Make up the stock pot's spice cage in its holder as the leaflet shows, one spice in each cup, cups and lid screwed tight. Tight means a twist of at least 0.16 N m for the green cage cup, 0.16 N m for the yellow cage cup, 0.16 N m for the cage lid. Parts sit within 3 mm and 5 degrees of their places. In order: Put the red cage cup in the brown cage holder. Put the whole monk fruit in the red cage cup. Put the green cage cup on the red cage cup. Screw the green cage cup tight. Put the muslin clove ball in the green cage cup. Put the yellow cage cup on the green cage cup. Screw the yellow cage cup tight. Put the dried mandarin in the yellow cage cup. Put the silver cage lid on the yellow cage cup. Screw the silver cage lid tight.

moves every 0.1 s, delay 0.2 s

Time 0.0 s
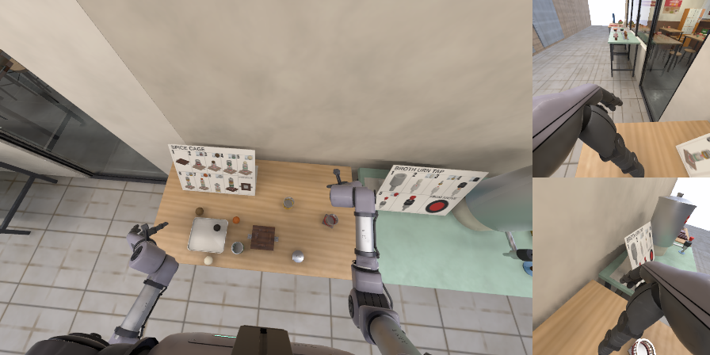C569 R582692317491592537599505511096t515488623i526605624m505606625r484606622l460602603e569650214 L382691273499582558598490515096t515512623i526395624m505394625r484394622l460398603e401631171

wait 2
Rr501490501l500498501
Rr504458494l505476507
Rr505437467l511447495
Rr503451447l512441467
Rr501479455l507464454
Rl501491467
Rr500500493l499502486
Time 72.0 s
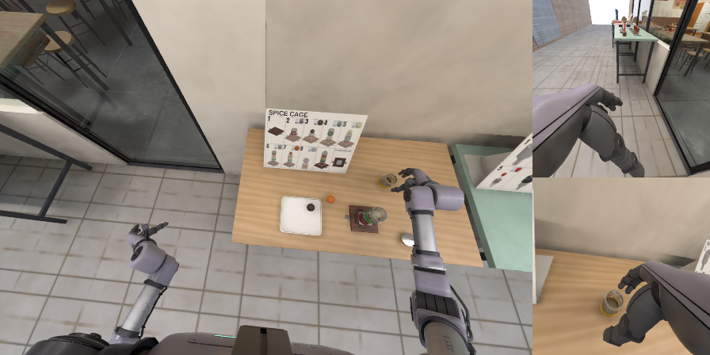C569 R641684317488599507552500585071t515504624i524590625m505590625r489541566l473538559e601635218 L382692267499582558598491515096t515512623i526395624m505394625r484394622l460398603e402632165

R508505513497489492500
R503503506499495496500
R501501502
hold
hold
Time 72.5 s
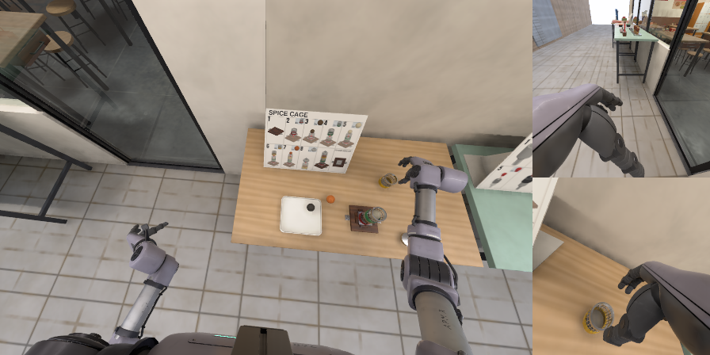C569 R646685325500600500534500594071t515504624i524590625m505590625r489541566l473538559e599632231 L382692267499582558598491515096t515512623i526395624m505394625r484394622l460398603e402632165

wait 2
R500513500
R500526500
R499534501
R500536501
R500531500
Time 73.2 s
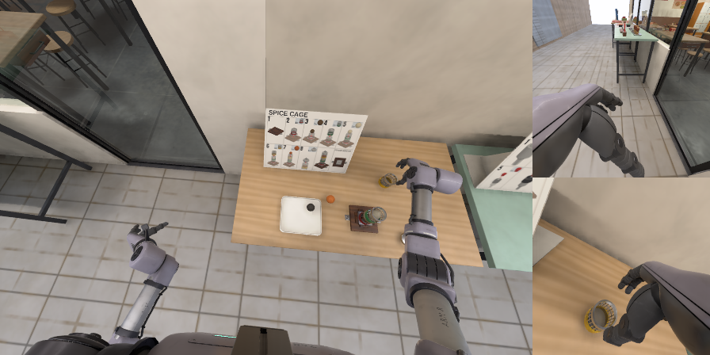C569 R645693325500600500534500594071t515504624i524590625m505590625r489541566l473538559e596632234 L382692267499582558598491515096t515512623i526395624m505394625r484394622l460398603e402632165

R500523500500500499500
R500513500
hold
R500500500
hold
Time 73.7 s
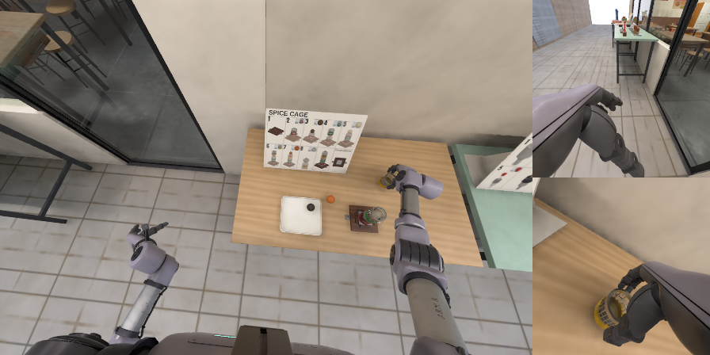C569 R645705325500600500534500594071t515504624i524590625m505590625r489541566l473538559e593630240 L382692267499582558598491515096t515512623i526395624m505394625r484394622l460398603e402632165

Rt500502500i500497500m500498500
Rt500505500i499494500m500495500
Rt500505500m500495500
Rt500505500i499494500m500495500
Rt500505500i499495500m500495500
Rt500505500i499495500m500495500
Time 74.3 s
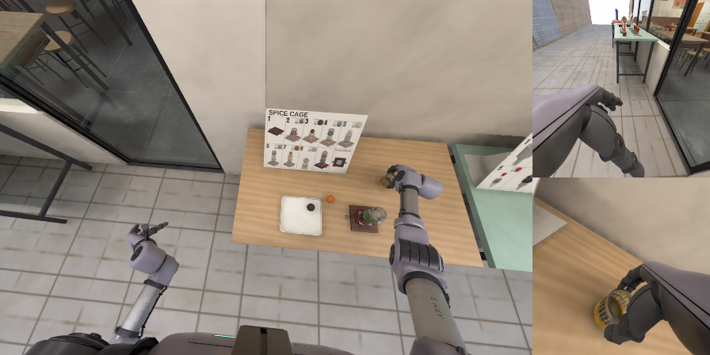C569 R645705325500600500534500594063t515507624i524585625m505586625r489541566l473538559e593630240 L382692267499582558598490515096t515512623i526395624m505394625r484394622l460398603e402632165

Rt500504500i500495500m500495500
Rt500499500i500500501m500495500
Rt500503500i500499500m500499500
Rt501511499i500496499m500498499r500500498l500500498
Rt501518498i499492499m500495499r500500497
Rt501518498i499492499m500493499r500500497l500500497
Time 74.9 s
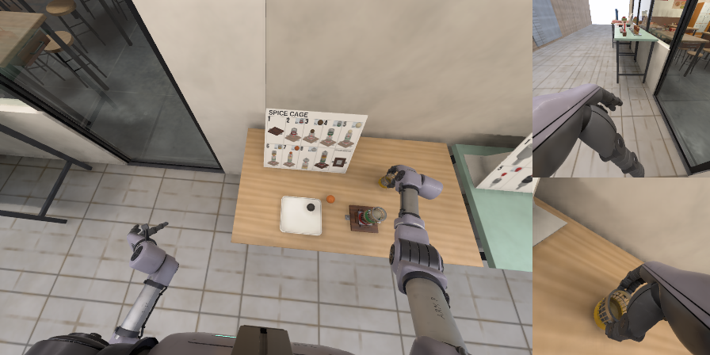C569 R645705325500600500534500594054t515511624i523580626m505580625r489541566l473538559e593630240 L382692267499582558598490515096t515512623i526395624m505394625r484394622l460398603e402632165

R500498500t501518498i499490499m500491499r500500497
R500489499500497500500m500490498r500500497l500500498
R498480496500492500500r500500497l500500498
R493480488499477500500i499490499m500491498r500501497l500500498
R487485480499462500500
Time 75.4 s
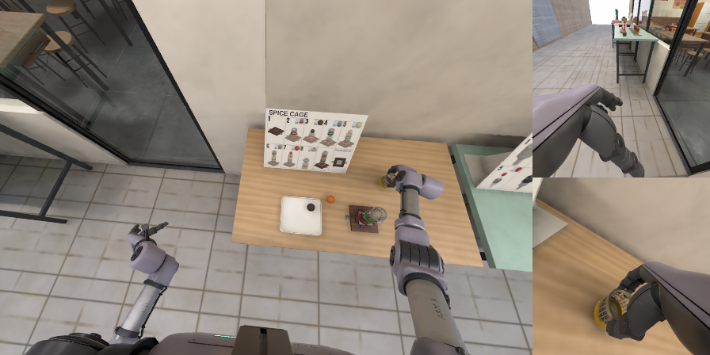C569 R645702324500600500531500595051t515513624i523579625m505579625r489541561l473538556e595631236 L382692267499582558598490515096t515512623i526395624m505394625r484394622l460398603e402632165

R485488477500456501500r500501497l500501498
R486490479501458501500
R489492484501467501500
R492495488500476502500r500501499l500501498
R495498494499488502500
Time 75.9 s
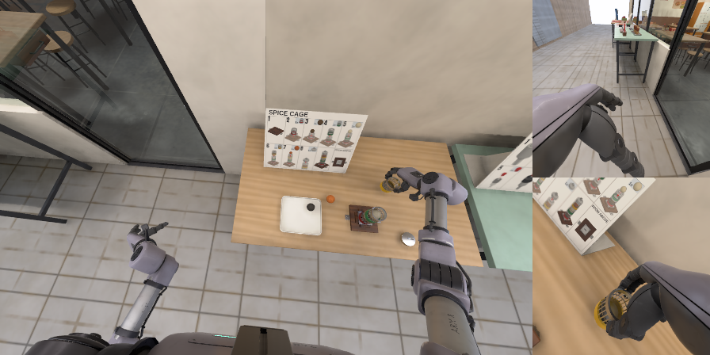C569 R639695314502600500465500594051t515513624i523579625m505579625r488542557l473539553e605628227 L382692267499582558598490515096t515512623i526395624m505394625r484394622l460398603e402632165

R499498499500496501500
R500500500
hold
hold
R500495500e500496500 L500495500e500495500
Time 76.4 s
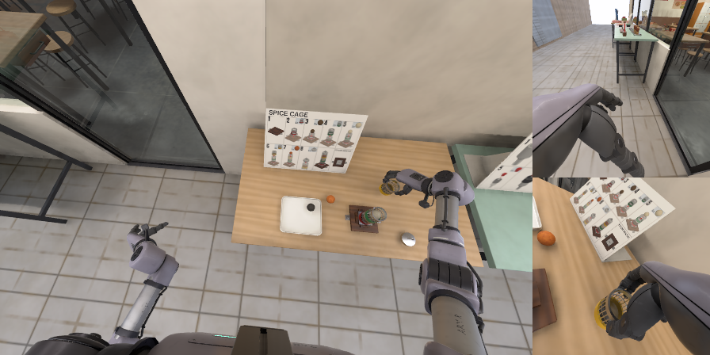C569 R637694312500600500450500587051t515513624i523579625m505579625r488543556l472540551e606626229 L382692267499582558598490515096t515512623i526395624m505394625r484394622l460398603e402632165

R500488500e500488500 L500488500e500488500
R500480500e500482499 L500481500e500481500
R500475500e501479498 L500475500e498477500
R500474500e501479498 L500475500e497477500
R500477500e501480499 L500478500e499479500
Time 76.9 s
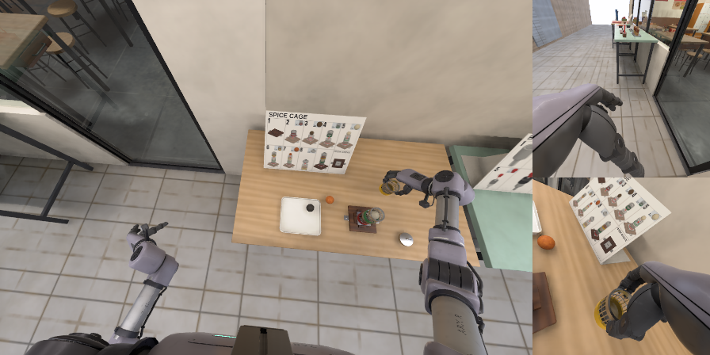C569 R640689314500600500450500587051t515513624i523579625m505579625r488543556l472540551e609621230 L384687270499582558598490515096t515512623i526395624m505394625r484394622l460398603e404626167

R500479500e500480500 L500479500e500480500
R500480500e500480500 L500479500e500480500
R500480500e499480500 L500480501e500480500
R500483500e498480502 L500484501e503482501
R500491500e497484504 L500491500e505487501
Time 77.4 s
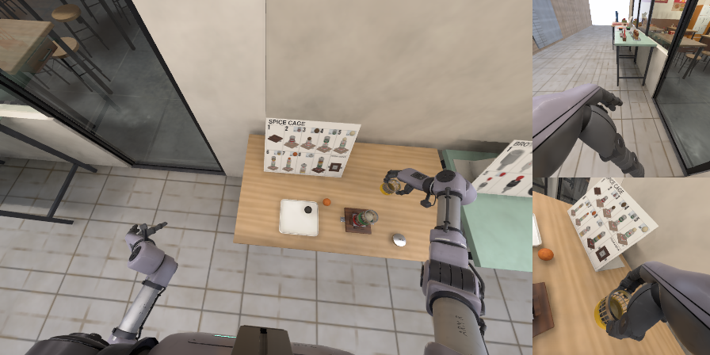C569 R638686312500600500452500588051t515513624i523579625m505579625r488543556l472540551e606619228 L382684272500582558599491514096t515512623i526395624m505394625r484394622l460398603e399623169

hold
hold
hold
hold
hold
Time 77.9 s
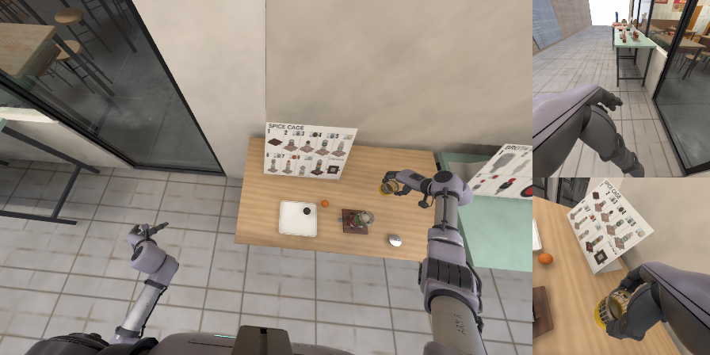C569 R636695317500600500450500587051t515513624i523579625m505579625r488543556l472540551e605627234 L381692273499582558598491515096t515512623i526395624m505394625r484394622l460398603e401632170

R500499500 B496503500
B487512500
B476522500
B470527499
L499500499 B471526499
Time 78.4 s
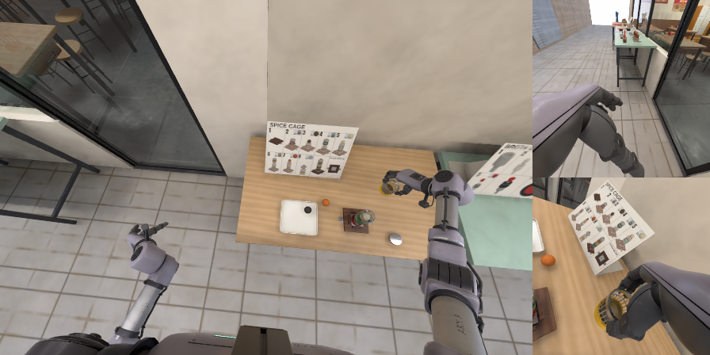C568 R635693312500600500451500587051t515513624i523579625m505579625r488543556l472540551e603625229 L379691269499582558598490515096t515512623i526395624m505394625r484394622l460398603e399631166

B481518500
hold
hold
hold
hold
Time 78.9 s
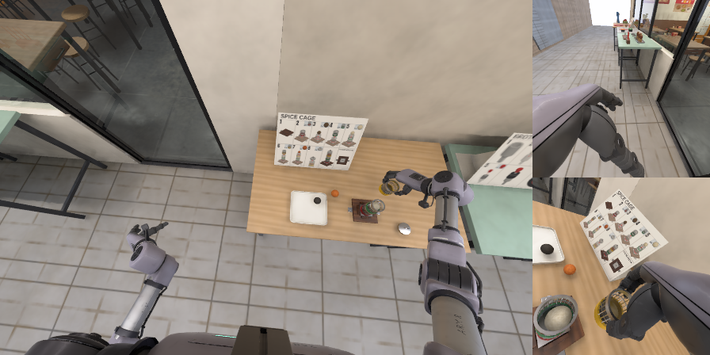C569 R642694312500600500451500587051t515513624i523579625m505579625r488543556l472540551e610626229 L386691269499582558598491515096t515512623i526395624m505394625r484394622l460398603e406631166

hold
hold
R497498495500491500500
R493496490500480500500
R490493485500470500500
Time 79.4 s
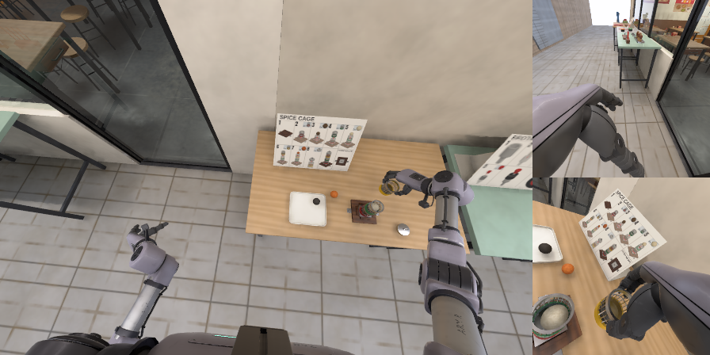C569 R641694311500600500446500584051t515513624i523579625m505579625r488543556l472540551e610626229 L386692269499582558598490515096t515512623i526395624m505394625r484394622l460398603e406631166

R487491481500461500500
R485491477499455500500
R484490477499453500500
R485490478499456500500
R486491479499459501500
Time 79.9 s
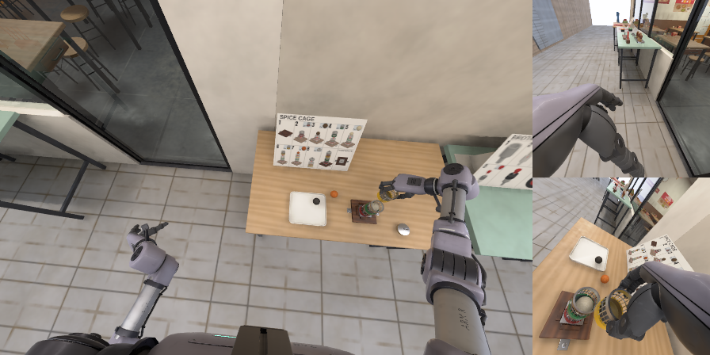C569 R634690300501600501404501527051t515513624i523579625m505579625r488543556l472540551e610622236 L386692269499582558598491515096t515512623i526395624m505394625r484394622l460398603e406631166

R489494484499469501500
R493495490499479500500
R496497494499489500500
hold
hold
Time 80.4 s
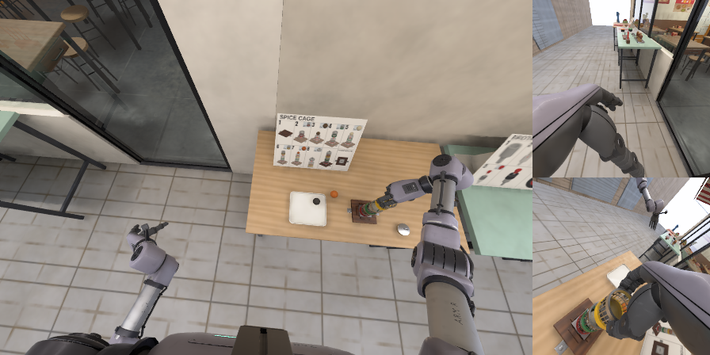C569 R629687293500600501403500477051t515513624i523579625m505579625r488543556l472540551e606624239 L386692269499582558598491515096t515512623i526395624m505394625r484394622l460398603e406631166

hold
hold
hold
R500505500500496500500
R500509500500493500500t502518497l500501500
R499511500500493500500
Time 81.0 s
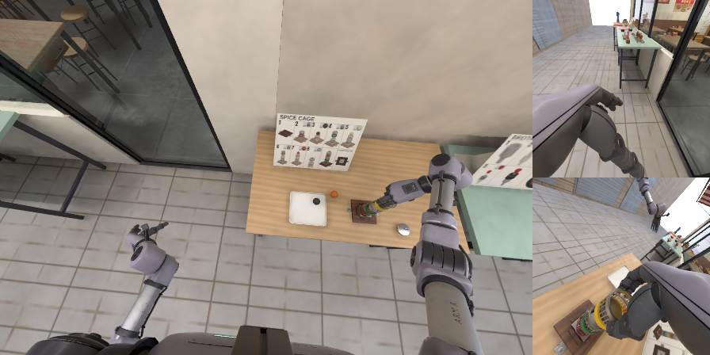C569 R629687293500600500403500477051t515513624i523579625m505579625r488543556l472540551e606624239 L386692269499582558598490515096t515512623i526395624m505394625r484394622l460398603e406631166

R500511499500494500500
R500511499
R499508500500499499500
R499505500
hold
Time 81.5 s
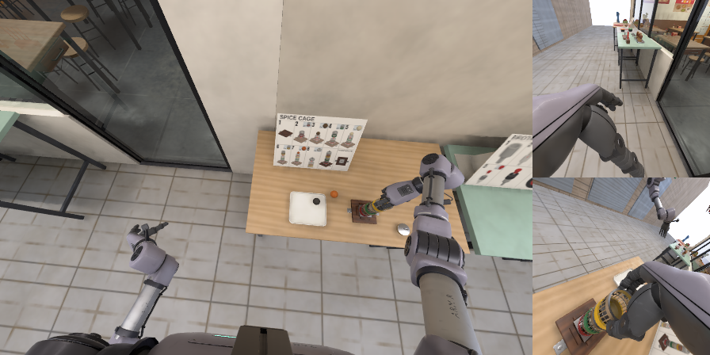C569 R629693292500600500406500466051t515513624i523579625m505579625r488543556l472541551e603622246 L386692269499582558598490515096t515512623i526395624m505394625r484394622l460398603e406631166

hold
R500501500500513500500
R501502500500529500500
R501503498500541500500
R500502499500550500500
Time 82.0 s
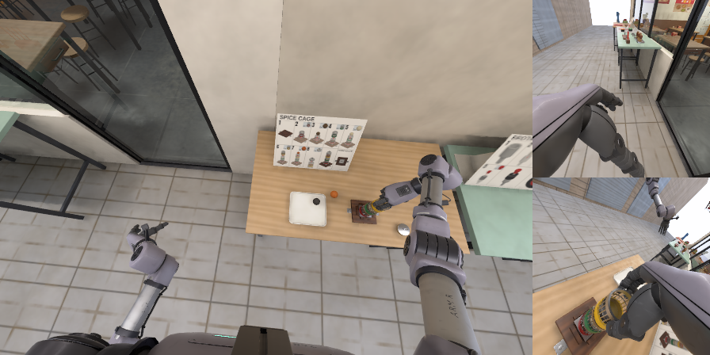C569 R629693293500600500404500473051t515513624i523579625m505579625r488543556l472541551e604623244 L386692269499582558598490515096t515512623i526395624m505394625r484394622l460398603e406631166

R500502498500554500500
R499502499501554500500
R499502499501552500500
R499502498501553500500
R499502499501551500500
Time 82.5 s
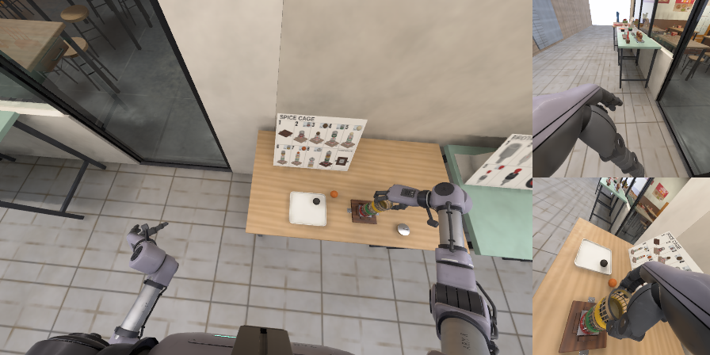C569 R629694293501600499426502567051t515514624i523579625m505579625r488543556l472541551e616628205 L386692269499582558598490515096t515512623i526395624m505394625r484394622l460398603e406631166

R498502499501549500500
R498502499501550500500
R499502500501551500500
R499502500501553500500
R499502500500554499500
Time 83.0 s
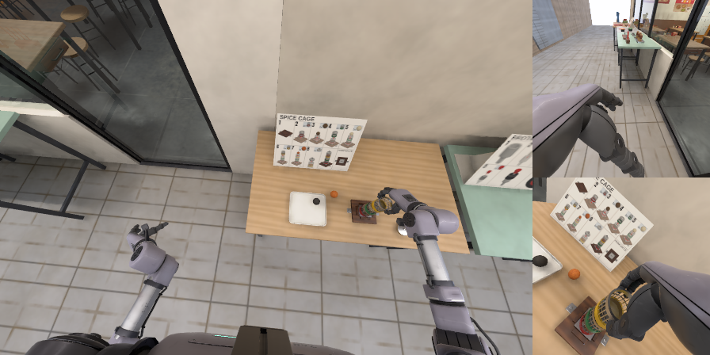C569 R629694293499600499511501599051t515514624i523579625m505579625r488543556l472541551e606636190 L386692269499582558598490515096t515512623i526395624m505394625r484394622l460398603e406631166

R499502500499555499500
R499502500499555499500
R499502500500555499500
R499502500500554500500
R499502500499554500500
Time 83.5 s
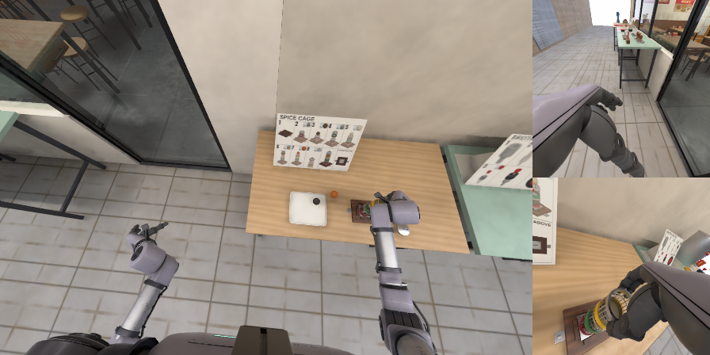C569 R629694293499600500586501552051t515513624i523579625m505579625r488543556l472541551e587647200 L386692269499582558598491515096t515512623i526395624m505394625r484394622l460398603e406631166

R500502500499554500500
R499502500499555500500
R499502500499555500500
R499502500499549500500
R499502499499540500500
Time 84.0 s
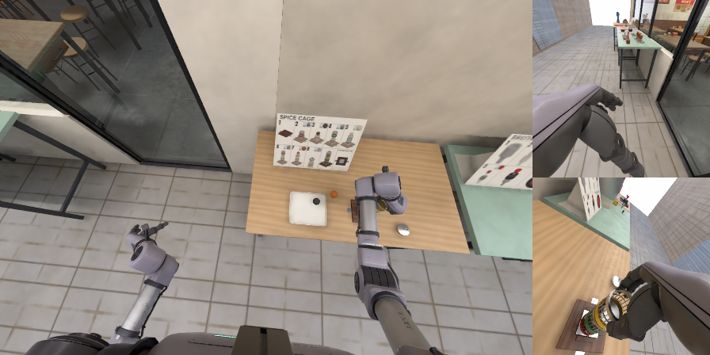C569 R629694293500600501584501446051t514513624i523579625m505579625r488543556l472541551e578643233 L386692269499582558598491515096t515512623i526395624m505394625r484394622l460398603e406631166

R499502499499527501500
R499502500500512501500
R499502499
hold
Rt502517498i499491499m500491498
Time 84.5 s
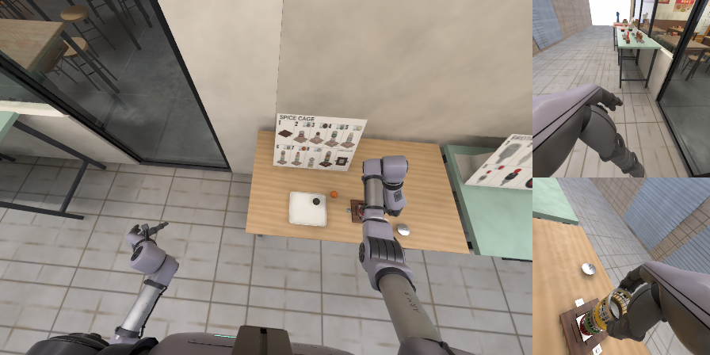C569 R629694293500600500547500412051t515513624i523579625m505579625r488543556l472541551e580637243 L386692269499582558598490515096t515512623i526395624m505394625r484394622l460398603e406631166

Rt501508499i500496500m500496499
R499502500500499500500t499500500i500500501m500500501
R499502500500498500500t500499500i500501500m500501500
R499502500500497501500
R500501500500489501500t500499500i500500499m500501499
R500500499500477500500t500499500i500501500m500501500
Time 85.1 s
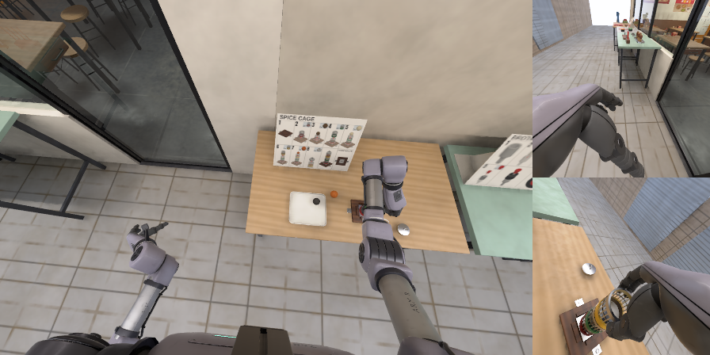C569 R629694293500600500549500413054t515512624i524581626m505581625r488543556l472541551e580637243 L386692269499582558598490515096t515512623i526395624m505394625r484394622l460398603e406631166

R499501499501464500500t500495500i501505500m500505500r500500501l500500501
R499501499501452500500t500496500r500499505l500499504
R500500499500446499500m500503500l501497505
R501500499500445499500t501500500r500499505l501498506
R501499500501445500500r500499505
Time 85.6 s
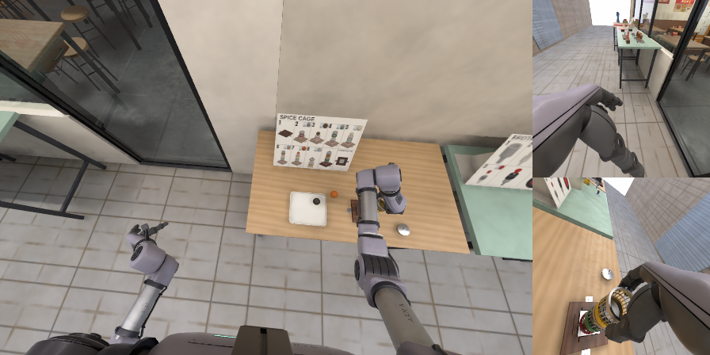C569 R629694293499600500591501459063t515508624i524585625m505586625r488542559l472540554e578646223 L386691269499582558598490515096t515512623i526395624m505394625r484394622l460398603e406631166

R500499500501445500500r500499504l500500503
R500499500501445500500r500499503
R500499500501444501500
R500499500501443501500
R500499500501444501500
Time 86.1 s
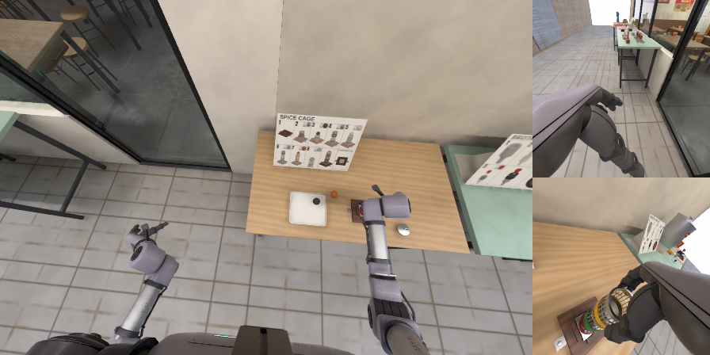C569 R629694293500600499581500558063t515508624i524586625m505586625r489540565l473538559e590645197 L386691269499582558598490515096t515512623i526395624m505394625r484394622l460398603e406631166

R500499501501447501500
R501498501501450502500
R501499500500452502500
R501498500500453501500
R500498500500452502500
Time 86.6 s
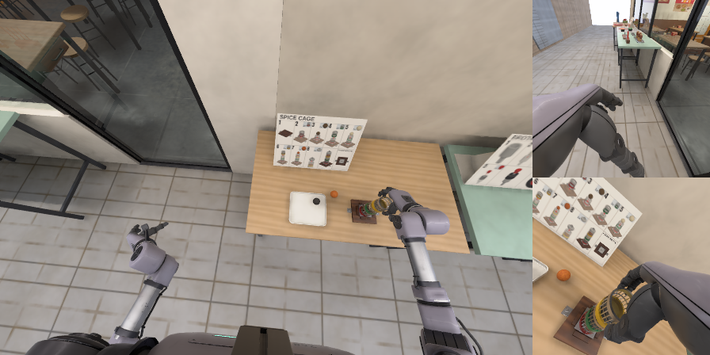C569 R629694292501600499493501600063t515508624i524586625m505586625r489540566l473538559e612631192 L386692269499582558598490515096t515512623i526395624m505394625r484394622l460398603e406631166

R501498501500450502500
R501498501500446501500
R500498501500445501500
R499498501499447501500
R499498501498453501500
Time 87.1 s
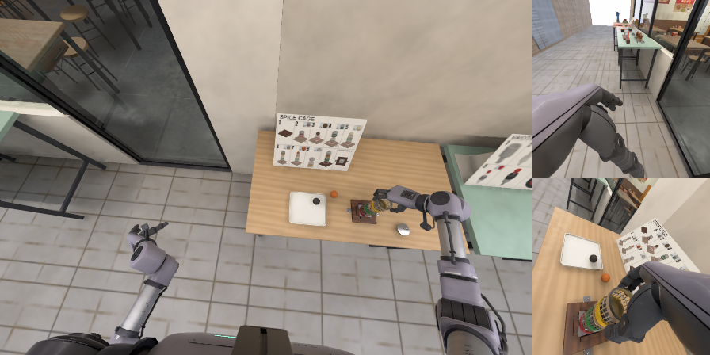C569 R629694293502600501414501551063t515508624i524586625m505586625r489540566l473538559e613628217 L386692269499582558598491515096t515512623i526395624m505394625r484394622l460398603e406631166

R498498501498464501500
R498498499498480501500
R499499499498493500500
hold
hold
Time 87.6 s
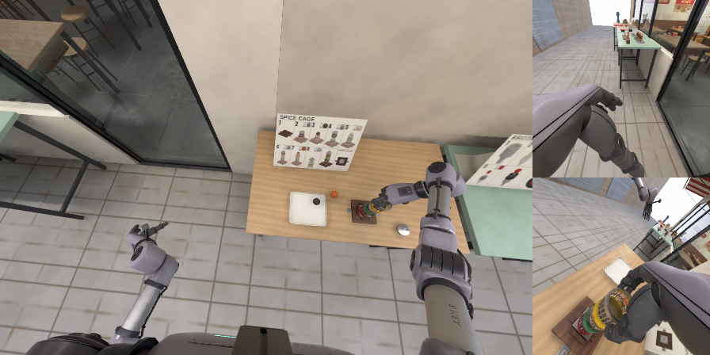C569 R629694292500600501401500489063t515508624i524586625m505586625r489540566l473538559e606625238 L386692269499582558598491515096t515512623i526395624m505394625r484394622l460398603e406631166

Rt500503500i500498500m500498500
Rt500506500i500495500m500495500
hold
Rt499505500i500495500m500495500
Rt500499500i500495500m500495500
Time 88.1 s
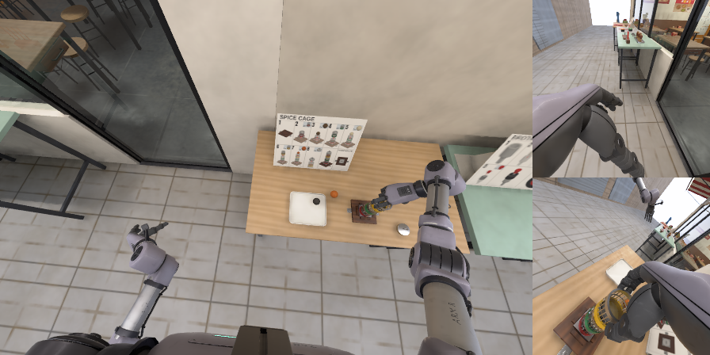C569 R629694292500600500401500489057t515511624i524582625m505583625r489540566l473538559e606624238 L386692269499582558598490515096t515512623i526395624m505394625r484394622l460398603e406631166

Rt500499500i500499500m500499500
Rt501511499i500496499m500497499r500500499l500500499
Rt501524497i499492499m500492498r500500497l500500497
R500500500500502500500t502531494i499487498m500488497
R500500500500514500500m500487497r500500497l500500498
R501500500501529500500t503530494i499484498m500485497r500500497l500500498
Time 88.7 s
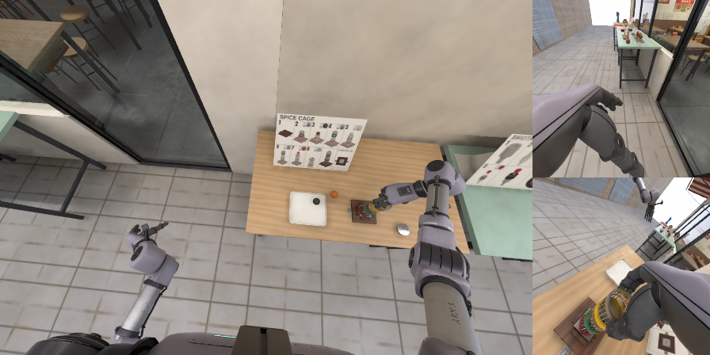C569 R629694293500600500401500489051t515514624i523580625m505579625r489540564l473538557e606625238 L386692269499582558598490515096t515512623i526395624m505394625r484394622l460398603e406631166

R501501500501542500500l500500498
R500501500500551500500r500500497l500500498
R499501500500556501500
R499501499501557501500r500501497l500501498
R500501499502555500500
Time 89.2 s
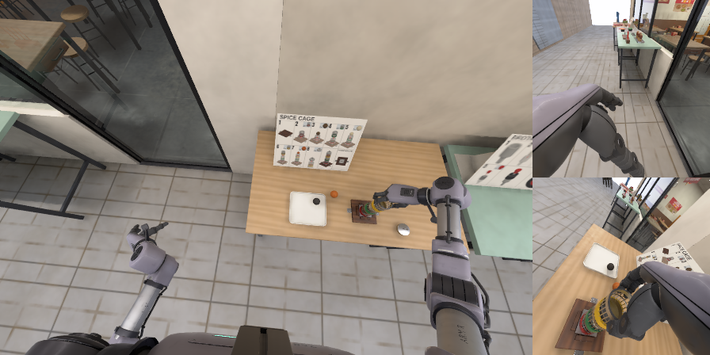C569 R629694293501600498417502555050t515514624i523579625m505579625r489540559l473538554e615628210 L386692269499582558598490515096t515512623i526395624m505394625r484394622l460398603e406631166

R499501500502551500500
R499501500501548500500r500501499l500501498
R499501500501549499500
R499501500500551499500
R500501500500553499500
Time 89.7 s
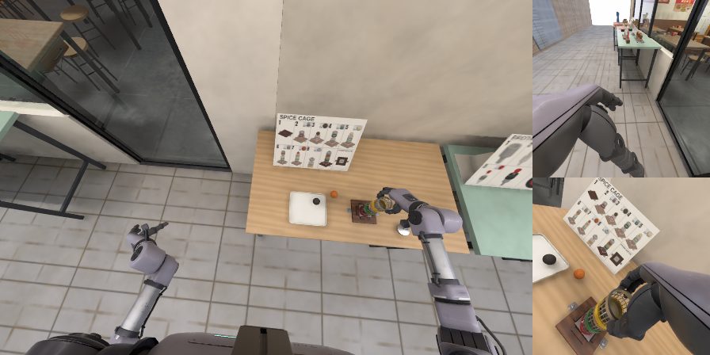C569 R629694293499600499500501600050t515514624i523579625m505579625r488542557l472539552e609634190 L386692269499582558598490515096t515512623i526395624m505394625r484394622l460398603e406631166

R500502500500555499500
R499502500500557499500
R500502500499557499500
R500502499499557499500
R499502499499556499500
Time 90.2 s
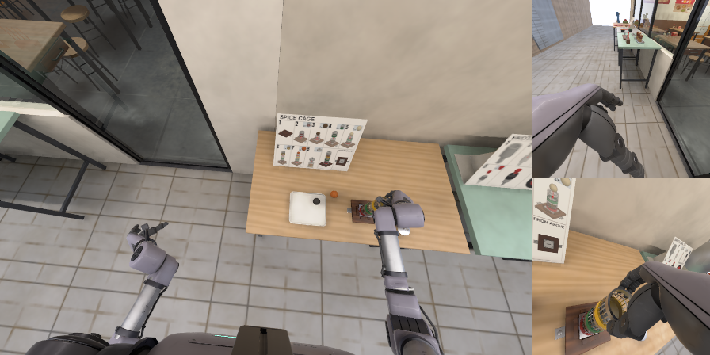C569 R629694293499600501585501552050t515514624i523579625m505579625r488542556l472540551e586647202 L386692269499582558598491515096t515512623i526395624m505394625r484394622l460398603e406631166

R499502499499556500500
R499502499499557500500
R499502499498556500500
R499502499498551500500
R499502499499542501500
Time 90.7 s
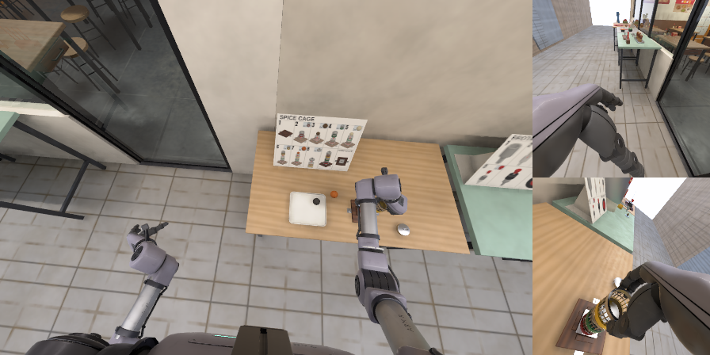C569 R629694293500600502591501459050t515514624i523579625m505579625r488542556l472540551e578646225 L386692269499582558598491515096t515512623i526395624m505394625r484394622l460398603e406631166

R499501499499530501500
R499501499499515500500
hold
hold
hold
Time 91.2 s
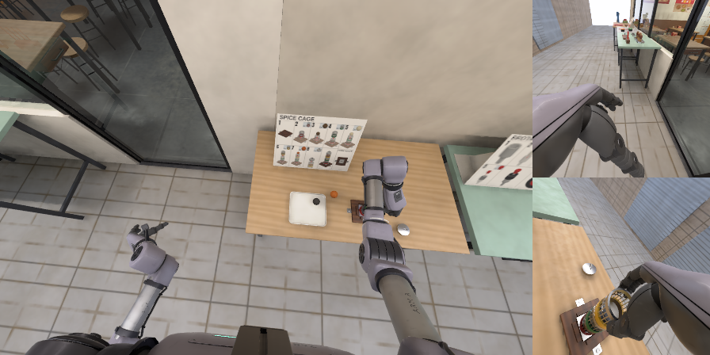C569 R629694293501600501547500412050t515514624i523579625m505579625r488542556l472540551e580637242 L386692269499582558598490515096t515512623i526395624m505394625r484394622l460398603e406631166

Rt502517497i499492499m500492498
R499502499500498501500t500502500i500499500m500499500
Rt500499500i500501500m500501500
R499501499499495500500
R499501500499484500500t499500500i500501500m500501500
R499501500500471500500i500501500m500501500
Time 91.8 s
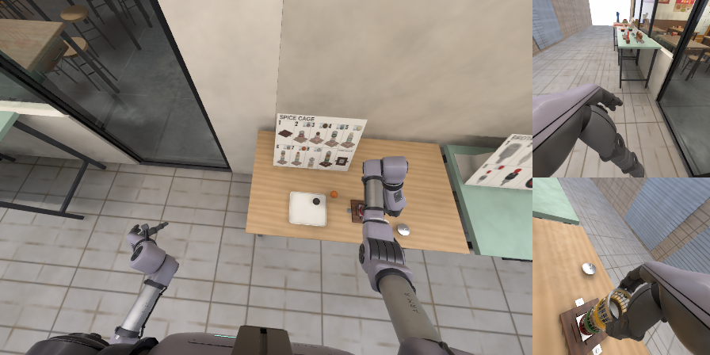C569 R629694293500600500549500413054t515512625i524580625m505580625r488542556l472540551e580637242 L386692269499582558598490515096t515512623i526395624m505394625r484394622l460398603e406631166

R500501500501458500500t500497500i500504500m500505500
R500500500501449500500t500494500i501507500m500506500r500499504l500499504
R500500500500445500500t500496500i500505500m500504500r500499505
R501499500500446499500i500501500m500501500r500499505l500499505
R501499500501444500500t500501500r500499505l500499504
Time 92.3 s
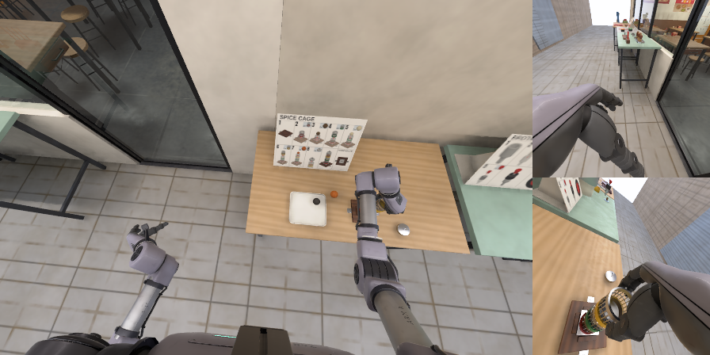C569 R629694293499600500590501457061t515509625i524585625m505585625r488542557l472539552e577645226 L386691269499582558598490515096t515512623i526395624m505394625r484394622l460398603e406631166

R500499500501444500500r500499505l500499504
R500499500501444500500i500499500
R500499501501445501500
R500499500501445501500
R500499500501446501500
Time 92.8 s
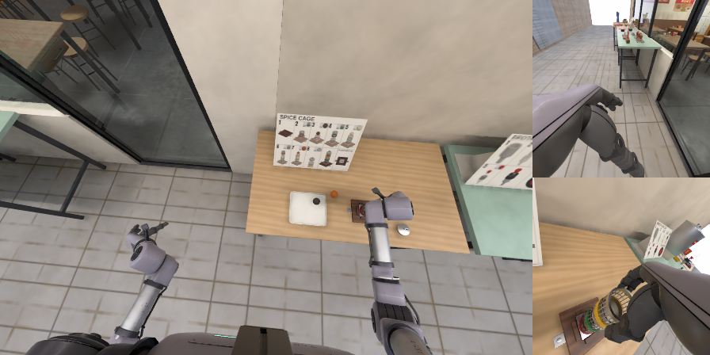C569 R629694293501600499582500557063t515508625i524586625m505586625r489540566l473538559e588647199 L386691269499582558598490515096t515512623i526395624m505394625r484394622l460398603e406631166

R500499500501447502500
R501499501501450502500
R502498501501453501500
R501498501500452501500
R501498500500451501500
